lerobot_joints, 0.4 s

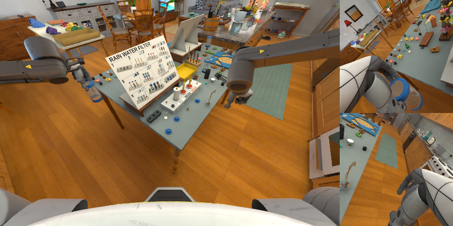R joints 103 71 -108 117 -110 85 -52, 538 -320 173, 0 0 -100, 50 -87 0, 27, tips 15 20 122, 17 81 124, 7 47 80, -11 44 71. L joints 82 90 -90 118 58 -59 79, 638 440 224, 0 -1 -100, -94 -34 1, 51, tips 13 -16 134, 26 -84 136, 7 -82 135, -11 -47 60. Torso joints 720. Base. Head 0 50. Camera 132 2 594, 64 0 -77, 0 -100 0
{"right_j1.pos": 103.1, "right_j2.pos": 70.6, "right_j3.pos": -108.4, "right_j4.pos": 116.9, "right_j5.pos": -109.8, "right_j6.pos": 85.4, "right_j7.pos": -52.1, "right_grip.pos": 26, "right_thumb_x.pos": 14.8, "right_thumb_y.pos": 20.2, "right_thumb_z.pos": 121.6, "right_index_x.pos": 17.0, "right_index_y.pos": 80.8, "right_index_z.pos": 123.6, "right_middle_x.pos": 7.1, "right_middle_y.pos": 47.0, "right_middle_z.pos": 79.8, "right_ring_x.pos": -10.9, "right_ring_y.pos": 43.5, "right_ring_z.pos": 71.3, "left_j1.pos": 81.6, "left_j2.pos": 90.3, "left_j3.pos": -90.1, "left_j4.pos": 118.5, "left_j5.pos": 58.2, "left_j6.pos": -59.4, "left_j7.pos": 79.4, "left_grip.pos": 49, "left_thumb_x.pos": 13.0, "left_thumb_y.pos": -16.3, "left_thumb_z.pos": 134.0, "left_index_x.pos": 25.5, "left_index_y.pos": -83.9, "left_index_z.pos": 135.6, "left_middle_x.pos": 6.9, "left_middle_y.pos": -82.5, "left_middle_z.pos": 135.0, "left_ring_x.pos": -10.7, "left_ring_y.pos": -47.1, "left_ring_z.pos": 60.2, "t1.pos": 719.8, "forward.pos": 0.0, "left.pos": 0.0, "turn_left.pos": 0.0, "pan.pos": -0.1, "tilt.pos": 50.1}

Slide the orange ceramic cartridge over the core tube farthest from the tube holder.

{"right_j1.pos": 103.1, "right_j2.pos": 70.6, "right_j3.pos": -108.4, "right_j4.pos": 116.8, "right_j5.pos": -109.8, "right_j6.pos": 85.3, "right_j7.pos": -52.2, "right_grip.pos": 26, "right_thumb_x.pos": 14.2, "right_thumb_y.pos": 19.8, "right_thumb_z.pos": 121.7, "right_index_x.pos": 17.0, "right_index_y.pos": 80.9, "right_index_z.pos": 123.5, "right_middle_x.pos": 7.1, "right_middle_y.pos": 47.0, "right_middle_z.pos": 79.9, "right_ring_x.pos": -10.9, "right_ring_y.pos": 43.5, "right_ring_z.pos": 71.4, "left_j1.pos": 81.6, "left_j2.pos": 90.3, "left_j3.pos": -90.1, "left_j4.pos": 118.4, "left_j5.pos": 58.3, "left_j6.pos": -59.4, "left_j7.pos": 79.3, "left_grip.pos": 34, "left_thumb_x.pos": 13.9, "left_thumb_y.pos": -33.2, "left_thumb_z.pos": 132.1, "left_index_x.pos": 24.5, "left_index_y.pos": -74.5, "left_index_z.pos": 134.5, "left_middle_x.pos": 6.7, "left_middle_y.pos": -75.4, "left_middle_z.pos": 133.9, "left_ring_x.pos": -10.7, "left_ring_y.pos": -46.4, "left_ring_z.pos": 60.3, "t1.pos": 719.9, "forward.pos": -3.0, "left.pos": -117.6, "turn_left.pos": 9.6, "pan.pos": -0.1, "tilt.pos": 50.1}
